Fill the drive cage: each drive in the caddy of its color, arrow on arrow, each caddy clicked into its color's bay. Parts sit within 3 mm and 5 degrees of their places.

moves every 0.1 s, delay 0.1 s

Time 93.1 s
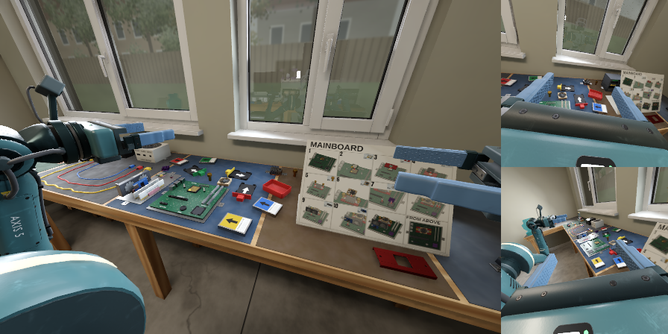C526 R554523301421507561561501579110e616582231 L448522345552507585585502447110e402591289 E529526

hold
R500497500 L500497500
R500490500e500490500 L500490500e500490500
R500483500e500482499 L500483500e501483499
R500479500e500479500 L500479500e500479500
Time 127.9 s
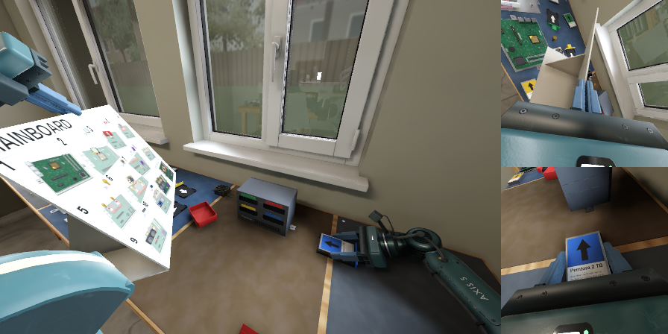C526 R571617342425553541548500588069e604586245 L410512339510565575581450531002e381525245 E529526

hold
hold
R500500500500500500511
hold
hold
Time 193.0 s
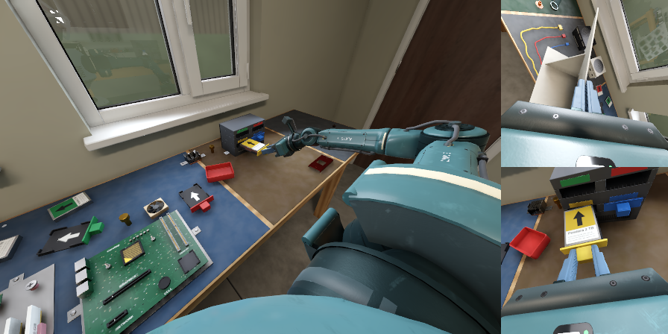C538 R519597401437557552564501577027e600542319 L364507175432565534497450587002e443519117 E458538

hold
R500500500
hold
hold
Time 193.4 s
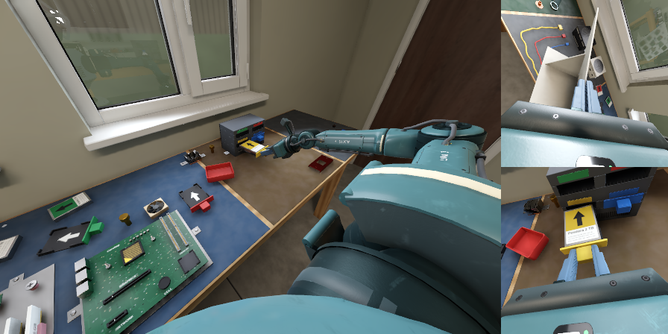C538 R519598401438558553565501576027e600542319 L364507175432565535497450587002e443519117 E458538

R499499501500501500500
hold
R498500502
R498501502501501500500
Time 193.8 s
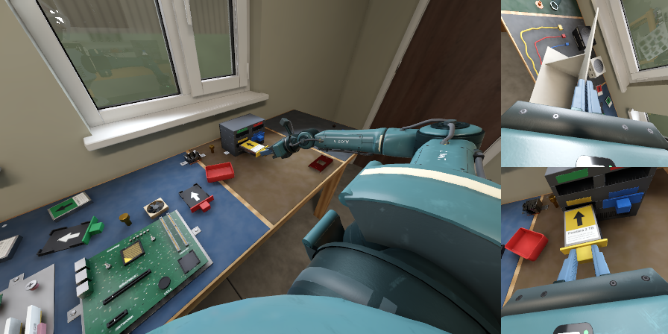C538 R519598402438558553566501575027e599542320 L364507175432565535497450587002e443519117 E458538

R497500503
R497499503
R497499504
R497499504
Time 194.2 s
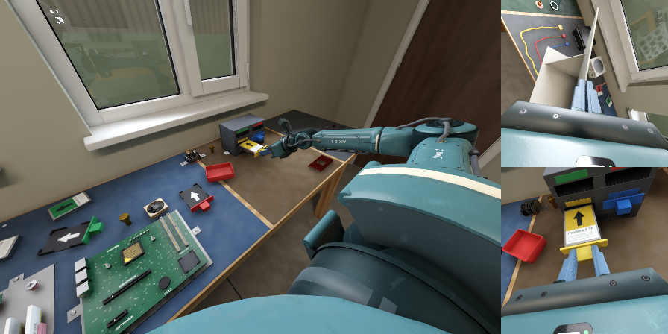C538 R517599403439558554566500575027e598542321 L364507175432565535497450587002e443519117 E458538

R497499502
R500499500
hold
hold
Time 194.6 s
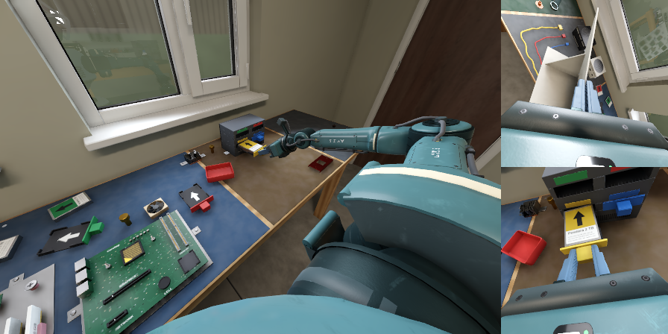C538 R517599404439558554567500575027e597542322 L364507175432565535497450587002e443519117 E458538

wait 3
R501500499
R501500499500500500500
R501501499
R500501500500500500500
